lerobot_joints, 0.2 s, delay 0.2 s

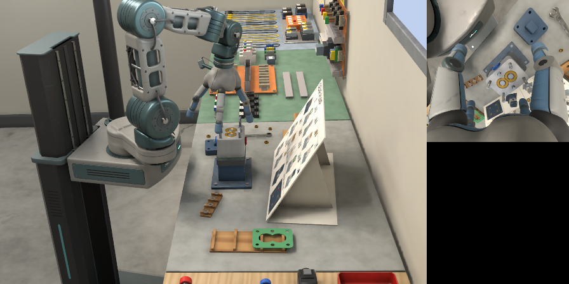R joints 40 -92 -8 125 -12 68 50, 311 109 1006, -11 -1 -99, 97 21 -11, 160, tips 0 -91 159, 96 0 157, 0 90 159, -96 0 157. Torso joints 585. Base. Camera 767 -1436 1713, -27 86 -44, 96 27 -5
{"j1.pos": 40.2, "j2.pos": -92.0, "j3.pos": -8.5, "j4.pos": 125.0, "j5.pos": -11.9, "j6.pos": 67.6, "j7.pos": 50.1, "grip.pos": 100, "thumb_x.pos": 0.0, "thumb_y.pos": -90.9, "thumb_z.pos": 158.9, "index_x.pos": 95.8, "index_y.pos": 0.0, "index_z.pos": 156.6, "middle_x.pos": 0.0, "middle_y.pos": 89.8, "middle_z.pos": 159.2, "ring_x.pos": -95.6, "ring_y.pos": 0.0, "ring_z.pos": 156.7, "t1.pos": 584.9, "forward.pos": 0.0, "left.pos": 0.0, "turn_left.pos": 0.0}

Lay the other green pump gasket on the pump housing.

{"j1.pos": 41.7, "j2.pos": -91.1, "j3.pos": -9.7, "j4.pos": 125.2, "j5.pos": -11.5, "j6.pos": 68.5, "j7.pos": 47.0, "grip.pos": 93, "thumb_x.pos": 0.0, "thumb_y.pos": -82.7, "thumb_z.pos": 157.2, "index_x.pos": 82.5, "index_y.pos": 0.0, "index_z.pos": 157.2, "middle_x.pos": 0.0, "middle_y.pos": 82.7, "middle_z.pos": 157.1, "ring_x.pos": -82.7, "ring_y.pos": 0.0, "ring_z.pos": 157.2, "t1.pos": 584.9, "forward.pos": 0.0, "left.pos": 0.0, "turn_left.pos": 0.0}
